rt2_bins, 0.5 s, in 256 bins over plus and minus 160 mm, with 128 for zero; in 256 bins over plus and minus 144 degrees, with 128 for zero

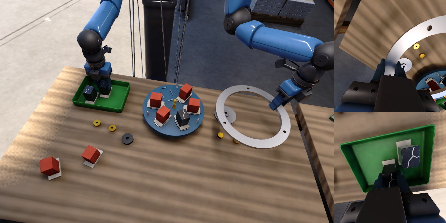R 295 -254 59, 2 0 -100, -19 -98 0, 35. L 478 436 176, 0 0 -100, 33 -94 0, 29. Base. Camera 838 -37 673, -54 9 -83, 4 100 8

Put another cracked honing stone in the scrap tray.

0 128 129 133 128 128 128 127 128 128 128 128 128 128 207 128 128 128
